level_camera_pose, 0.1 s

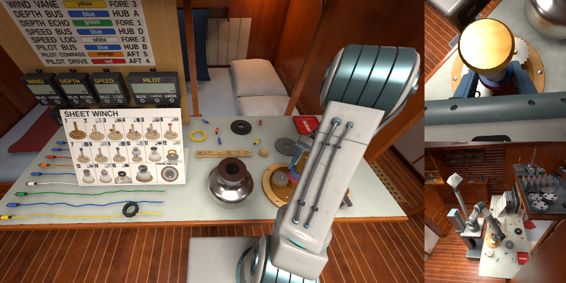R 307 538 357, -43 79 -44, -72 0 69, 48. Base. Head -1 47. Camera 647, 0 73 68, 100 0 0
R577634339457579456428500569048 B500500500 E500500

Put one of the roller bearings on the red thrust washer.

R577634339457579456428500569068
